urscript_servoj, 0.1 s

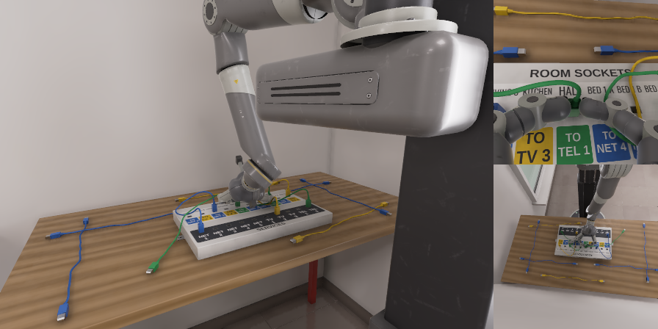R joints -9 77 -5 122 39 -85 122, 576 -37 66, 80 -18 -57, -18 -98 6, 8, tips 0 -17 157, 30 125 157, 0 14 161, -30 124 158. Torso joints 971. Base. Camera -217 405 404, 83 -50 -23, -52 -85 -1
servoj([-0.1558, 1.3362, -0.0829, 2.1377, 0.6887, -1.4835, 2.1232])
rq_move(242)
set_thumb([0.000, -0.017, 0.157])
set_index([0.030, 0.125, 0.157])
set_middle([0.000, 0.014, 0.161])
set_ring([-0.030, 0.124, 0.158])
set_torso([0.971])
set_base([0.000, 0.000, 0.0000])

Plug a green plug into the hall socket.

servoj([-0.1616, 1.3591, -0.0889, 2.1141, 0.6883, -1.4763, 2.1264])
rq_move(255)
set_thumb([0.000, -0.008, 0.152])
set_index([0.030, 0.126, 0.156])
set_middle([0.000, 0.000, 0.154])
set_ring([-0.030, 0.126, 0.155])
set_base([0.000, 0.000, -0.0001])
